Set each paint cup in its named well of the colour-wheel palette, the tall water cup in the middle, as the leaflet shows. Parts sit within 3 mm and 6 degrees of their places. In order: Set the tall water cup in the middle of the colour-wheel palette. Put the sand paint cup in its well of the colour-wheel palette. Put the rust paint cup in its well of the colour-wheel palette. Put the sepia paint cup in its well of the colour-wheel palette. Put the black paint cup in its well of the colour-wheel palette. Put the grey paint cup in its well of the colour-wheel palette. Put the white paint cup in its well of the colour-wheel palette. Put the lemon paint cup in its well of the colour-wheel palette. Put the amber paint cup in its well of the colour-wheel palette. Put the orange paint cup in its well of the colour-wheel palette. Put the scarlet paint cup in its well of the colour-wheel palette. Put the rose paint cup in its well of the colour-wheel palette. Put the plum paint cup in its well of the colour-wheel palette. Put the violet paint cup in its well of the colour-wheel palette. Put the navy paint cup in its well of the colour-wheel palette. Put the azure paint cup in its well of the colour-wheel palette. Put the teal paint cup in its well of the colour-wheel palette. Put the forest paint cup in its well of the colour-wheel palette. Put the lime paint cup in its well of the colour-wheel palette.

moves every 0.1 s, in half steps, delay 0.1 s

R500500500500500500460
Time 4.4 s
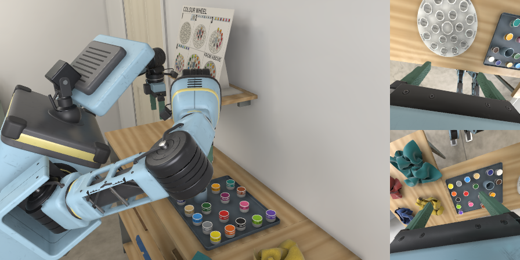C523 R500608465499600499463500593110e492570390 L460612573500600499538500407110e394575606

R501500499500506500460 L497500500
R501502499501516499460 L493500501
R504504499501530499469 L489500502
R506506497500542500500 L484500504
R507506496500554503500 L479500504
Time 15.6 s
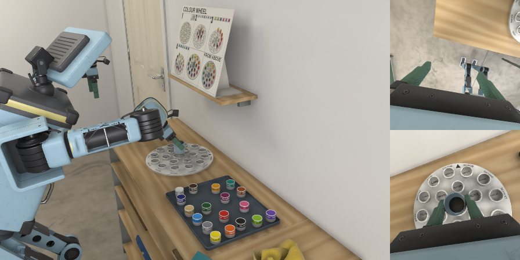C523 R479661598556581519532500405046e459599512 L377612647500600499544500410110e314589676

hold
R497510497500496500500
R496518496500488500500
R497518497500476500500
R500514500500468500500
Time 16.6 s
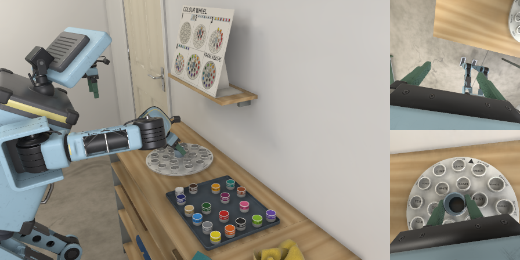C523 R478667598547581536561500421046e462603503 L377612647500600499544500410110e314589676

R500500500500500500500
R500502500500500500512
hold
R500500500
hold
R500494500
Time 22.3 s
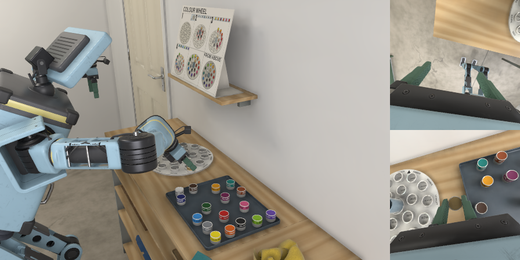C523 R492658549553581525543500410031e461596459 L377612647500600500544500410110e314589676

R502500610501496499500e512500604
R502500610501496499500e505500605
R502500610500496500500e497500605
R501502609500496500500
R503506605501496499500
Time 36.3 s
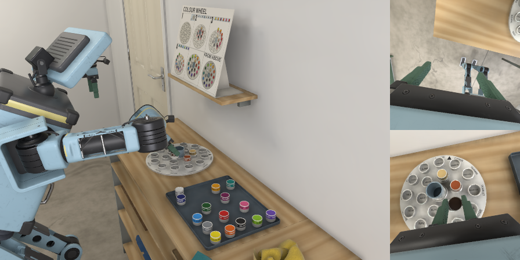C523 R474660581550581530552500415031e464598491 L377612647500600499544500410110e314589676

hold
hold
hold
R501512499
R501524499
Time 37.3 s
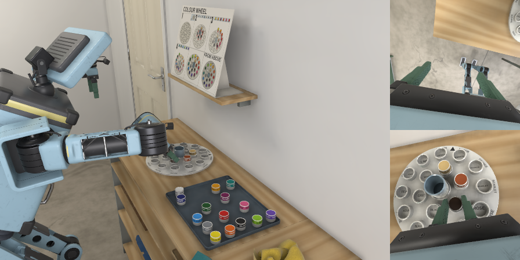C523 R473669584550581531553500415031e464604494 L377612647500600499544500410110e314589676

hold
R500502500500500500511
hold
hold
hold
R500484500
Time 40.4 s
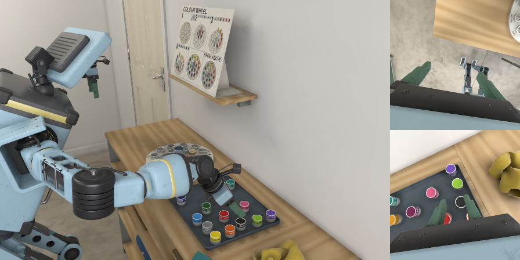C523 R531662477557581515525501403042e440604422 L377612647500600499544500410110e314589676

R500504497
hold
hold
R501514501
R503528500
R503530500
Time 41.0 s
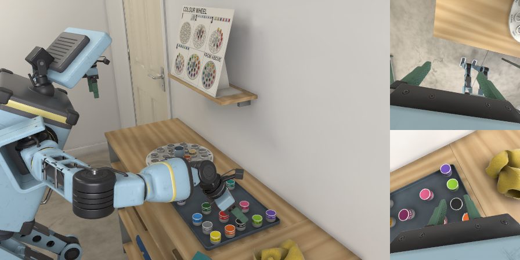C523 R532665476557581514524501403042e440604422 L377612647500600499544500410110e314589676

R500522500
R499514501
hold
hold
R500500500500500500460
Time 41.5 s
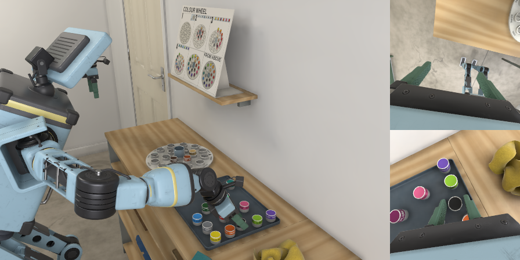C523 R532670476557581514524500403042e441605423 L377612647500600499544500410110e314589676

R500500500500500500460
R500500500500500500465
hold
R500494500
R498472504
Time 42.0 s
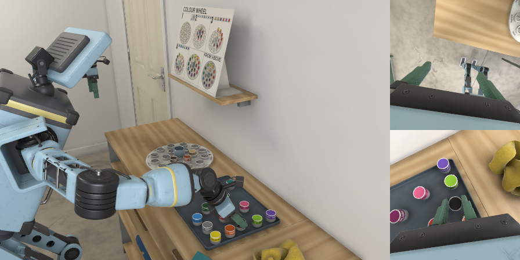C523 R532670476557581514524500403031e441605423 L377612647500600499544500410110e314589676

R492450515500498500500
R475448543
R458458572500496500500
R452474589500496500500
R449488595500496500500e525484523
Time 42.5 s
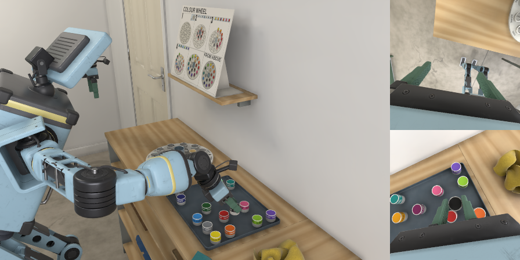C523 R527659485557581515526500403031e441603423 L377612647500600499544500410110e314589676

R448498593499494501500
R446498595500494500500
R446502595500496500500
R449500595500496500500
R448500593500494500500e538486558
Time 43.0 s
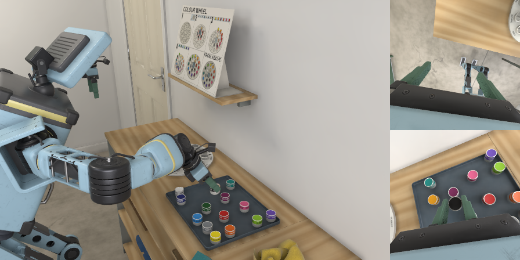C523 R512658511556581517530500404031e448601432 L377612647500600499544500410110e314589676

R446500595501494501500e535482560
R446498595501496501500
R446500595500496500500
R448502593500494500500
R448500596500494500500e528492589
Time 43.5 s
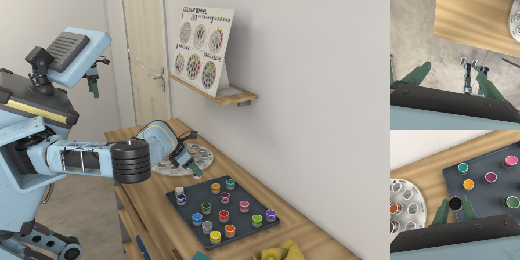C523 R497658537555581520534500406031e458598450 L377612647500600500544500410110e314589676

R448498596500496500500e524490593
R446500595500496500500e518492595
R448500593500494500500e511494597
R448500593500494500500e506498599
R446500595500496500500e501502595
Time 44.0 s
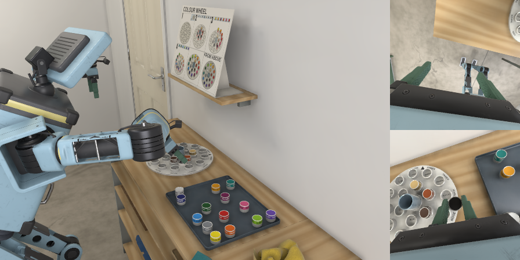C523 R482658563554581522538500408031e464596476 L377612647500600500544500410110e314589676

R445502593500496500500e494506599
R448502593501494499500e487502594
R449510589
R461520570501496501500
R473528547
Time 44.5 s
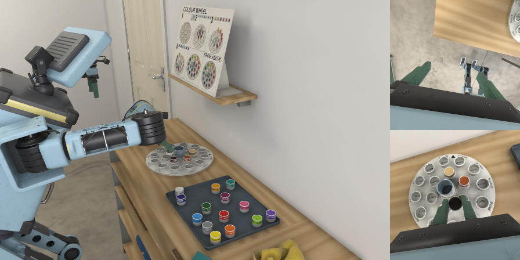C523 R467659589553581525542500409031e462598503 L377612647500600500544500410110e314589676

R487518524500498500500
hold
hold
hold
hold
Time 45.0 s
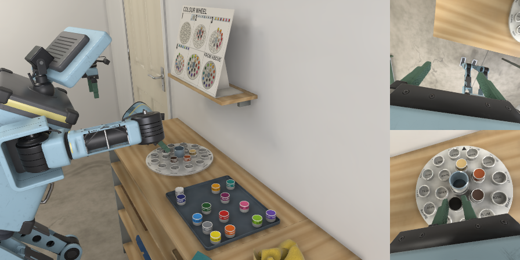C523 R464663595553581525543500410031e460601510 L377612647500600499544500410110e314589676

hold
R500512500
R500524500
R500530500
R500526500
R500516500
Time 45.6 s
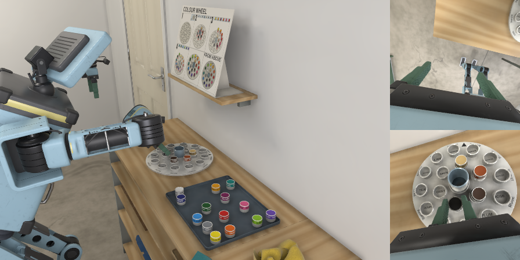C523 R464667595553581525543500410031e460603510 L377612647500600499544500410110e314589676

hold
hold
R500502500500500500511
hold
hold
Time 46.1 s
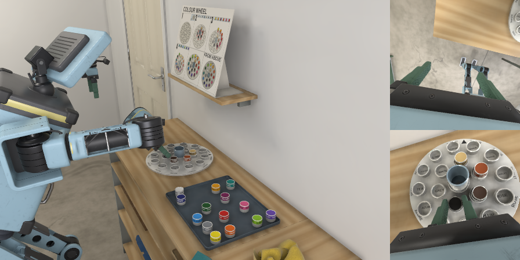C523 R464669595553581526543500410040e460605510 L377612647500600499544500410110e314589676

hold
R500486500
R500460500e500470497
R506444483
R516444450
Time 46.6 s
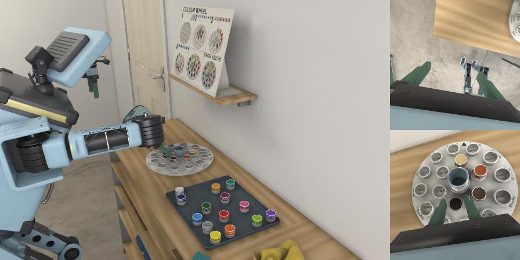C523 R464665595553581526543500410042e460602510 L377612647500600499544500410110e314589676

R528458422
R533480406
R534494402e513488394
R534500402e504488397
R533500401
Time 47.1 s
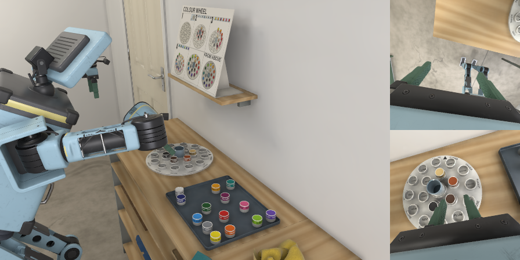C523 R471656574553581526544500410042e464596487 L377612647500600499544500410110e314589676

R531502402
R533506401
R534502402e476504393
R534502402e468502396
R534502402e461510400
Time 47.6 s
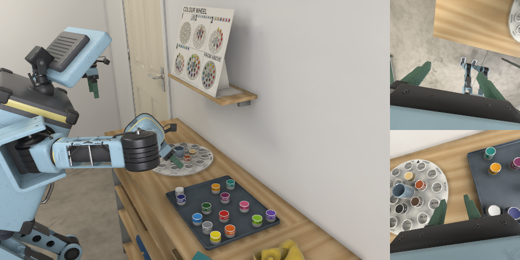C523 R480656547553581526544500410042e461597457 L377612647500600499544500410110e314589676

R533502401e454514398
R533502401e446514405
R533502403e442516412
R534502402e439518420
R533502401e436518426
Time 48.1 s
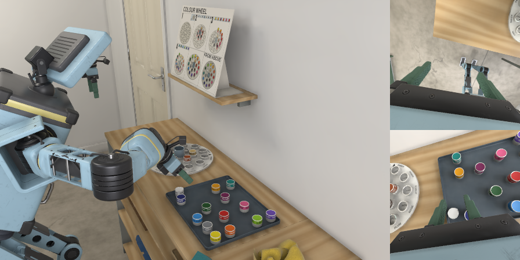C523 R490657520553581526544500410042e447600430 L377612647500600499544499410110e314589676

R533502401
R534502402
R534504402
R533508401
R531512402
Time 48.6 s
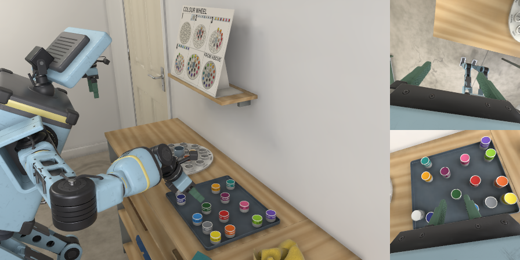C523 R499658492553581526544500410042e429606413 L377612647500600499544500410110e314589676

R528520416
R520528440
R512526466
R505512487
R500502497
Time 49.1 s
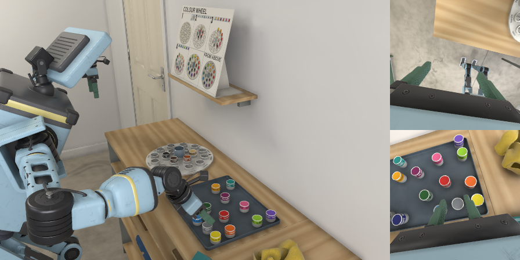C523 R506663473553581526544501410042e419608407 L377612647500600499544500410110e314589676

hold
hold
R501516501
R503530503
R501530501
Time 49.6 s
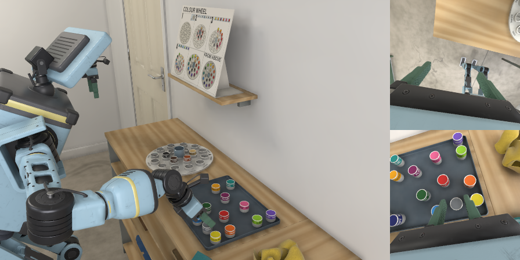C523 R506666473553581526543500410042e419608407 L377612647500600499544500410110e314589676

R500520500
R500512500
hold
hold
R500500500500500500460
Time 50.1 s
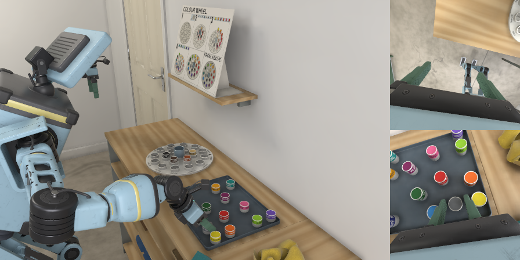C523 R506670473553581526543500410042e421608408 L377612647500600499544500410110e314589676

R500500500500500500460
R500500500500500500465
hold
R500496500
R500472503
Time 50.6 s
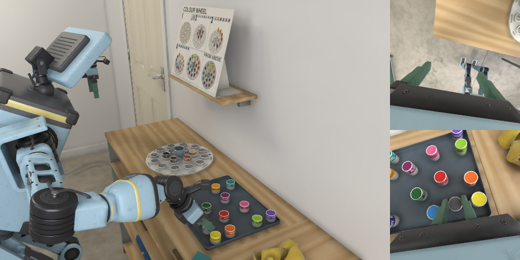C523 R506670473553581526543500410031e421608408 L377612647500600499544500410110e314589676

R497448511500498500500
R487444542
R481454576500496500500
R477468596
R474484601500496500500
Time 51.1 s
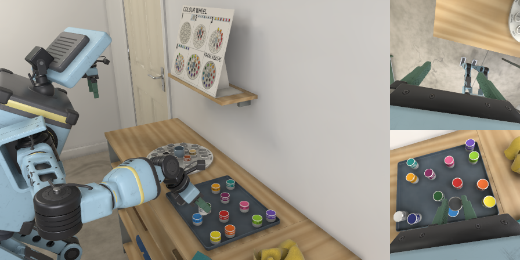C523 R503658485552581527545500411031e423607409 L377612647500600500544500410110e314589676

R473492602500496500500e561478544 Le500502500
R473496602500494500500e565472551
R473494602
R471498604501496501500
R473496602500494500500
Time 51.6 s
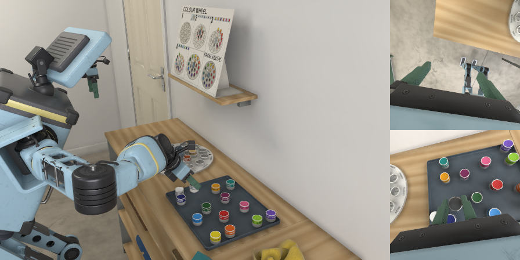C523 R495656513551581528549500413031e440602423 L377612647500600500544500410110e315589676

R474496604500494500500e558480580
R473496605e557480587
R473496602500496500500e550482591
R471496604500494500500e544486596
R473496602e538490599
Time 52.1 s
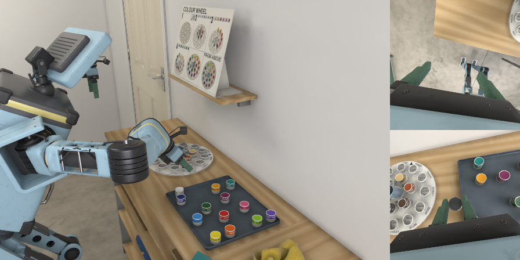C523 R488655542550581531553500415031e456597445 L377612647500600500544500410110e315589676

R473496602500496500500e530488601
R473496602501494499500e522492603
R472496601e515496601
R471496604501496501500e510496604
R471496604501494501500e503496602
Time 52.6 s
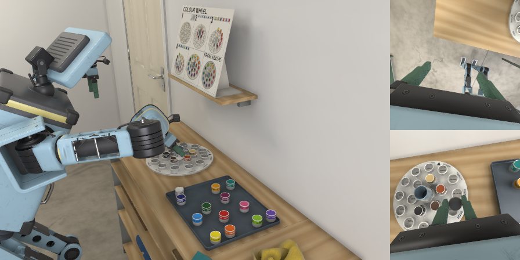C523 R480654570549581533556500417031e464594474 L377612647500600500544500410110e315589676

R473496602500494500500
R473498602
R473500602501496499500
R473510600501494499500e477510593
R476520591
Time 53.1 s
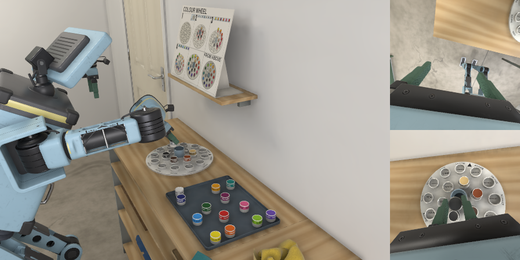C523 R472654599547581535559500420031e462595502 L377612647500600500544500410110e315589676

R486538558500496500500
R495550521
R501534501
hold
hold
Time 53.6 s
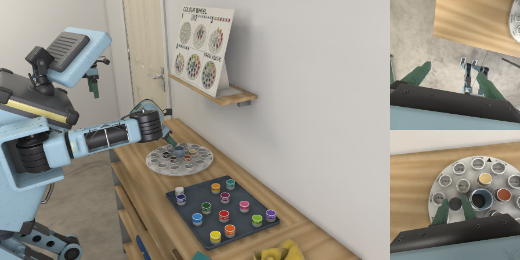C523 R469663609546581536561500421031e458601515 L377612647500600500544500410110e314589676

hold
R500512500
R501522501
R500528503
R500526500
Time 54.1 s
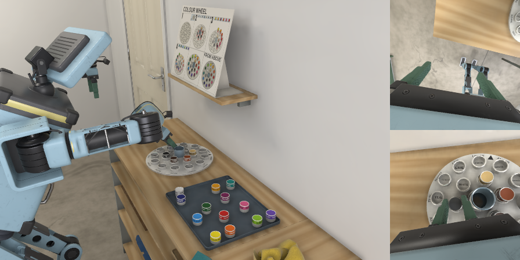C523 R469666610546581536561500421031e458603515 L377612647500600499544500410110e314589676

R500518500
hold
R500502500
hold
R500502500500500500511
hold
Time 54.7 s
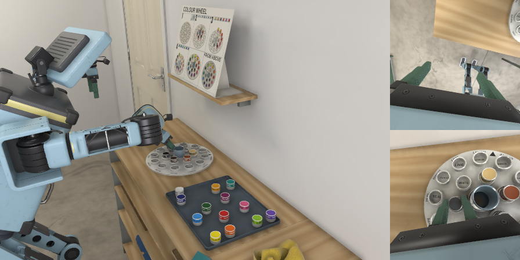C523 R469669610546581536561500421031e458605516 L377612647500600499544500410110e314589676

hold
hold
R500494500
R500472500
R500446500e500464497
R500422494500498500500e502448487
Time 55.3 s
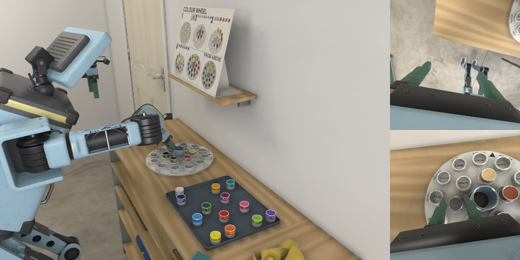C523 R469667610546581536561500421042e458604515 L377612647500600499544500410110e314589676

R501414483500496500500
R507442449500496500500
R512482414500496500500
R517502399500496500500
R516510397500496500500e520496396
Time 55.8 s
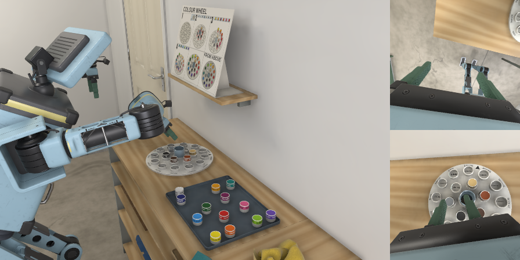C523 R470651599546581538564500423042e461594503 L377612647500600499544499410110e314589676

R516512397499496501500e512500396
R514510399499496501500e502502394
R516512397500496500500e496504394
R516510397500496500500e489508389
R514512399499496501500e482514391
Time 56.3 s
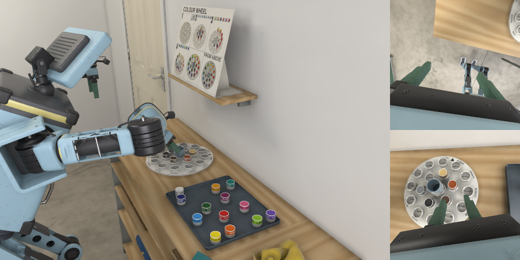C523 R475653570544581539567500425042e464594473 L377612647500600499544499410110e314589676

R514512399499496501500e474514390
R514512399500496500500e464514391
R514512399500496500500e456516395
R514518399499496501500e448518398
R514524404499496501500e445522412
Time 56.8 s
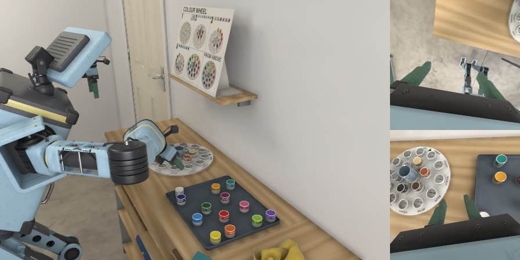C523 R479656542542581541570500428042e455598443 L377612647500600499544499410110e314589676

R512530428500496500500e454520434
R506536453
R504522477
R502508493
hold
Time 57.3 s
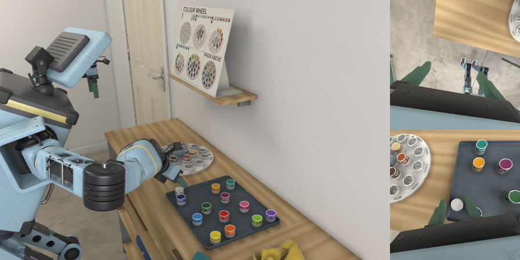C523 R482663525541581542572501430042e444603427 L377612647500600499544500410110e314589676

hold
R499516501
R499532501
R500532500
R500522500
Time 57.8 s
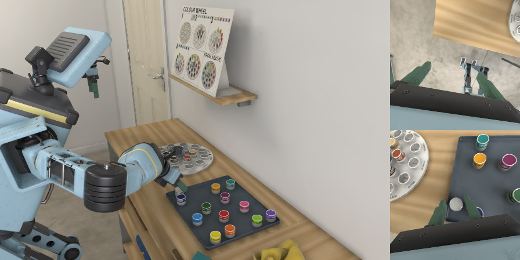C523 R482668525541581542572500430042e445604427 L377612647500600499544500410110e314589676

R499512499
hold
R500500500
R500500500499500499460
R500500500499500499460
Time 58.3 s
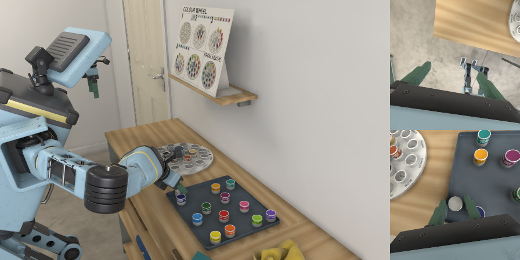C523 R481670525541581542572500430042e445605428 L377612647500600499544500410110e314589676

R500500500500500500460
hold
R501496501
R501474504
R501452513
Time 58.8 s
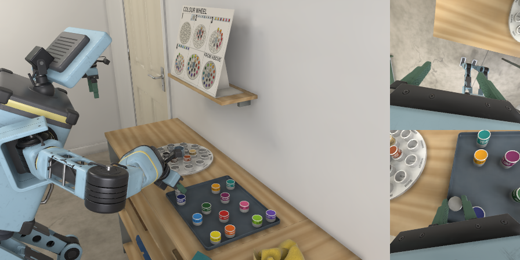C523 R482669525541581542571500430031e445605428 L377612647500600499544500410110e314589676

R500446541e525472532
R501450571e545466562
R503464591500502500500e553470582
R504478598e552478594
R503486599e545484598
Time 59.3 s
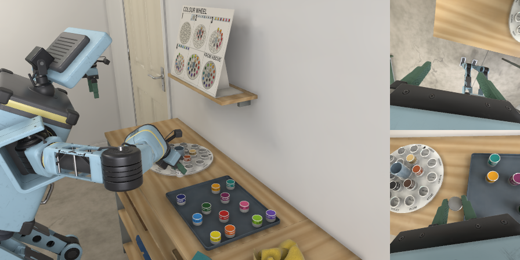C523 R482657542541581542571500430031e453598440 L377612647500600500544500410110e315589676

R503490599e538488599
R501492600e532492601
R501492600e524492601
R503494599500502500500
R503492599
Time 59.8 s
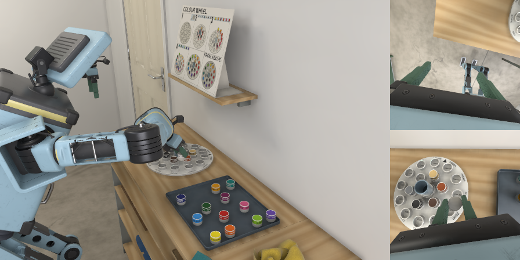C523 R482655569541581541571500429031e463595468 L377612647500600500544500410110e315589676

R501490600
R503492599e496496597
R503494599501502499500
R503500599
R503514593
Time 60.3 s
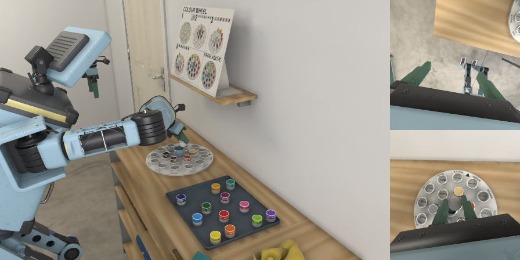C523 R483653597542581541570500428031e463595495 L377612647500600500544500410110e314589676

R503526582
R503540550
R502546514
R503532497
hold
